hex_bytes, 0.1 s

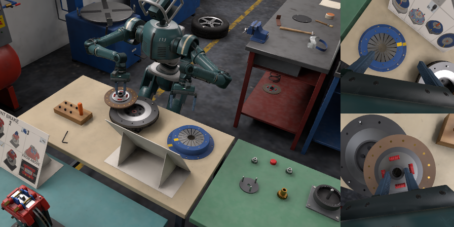R -243 1137 1567, 0 93 -36, -100 1 4, 35. L 117 1060 1352, -5 91 -41, -99 0 13, 110. Base. Camera 1277, 3 63 77, 100 -5 0

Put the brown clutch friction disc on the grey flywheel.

8A271384E83D836726FFF800800800800800800000800800800
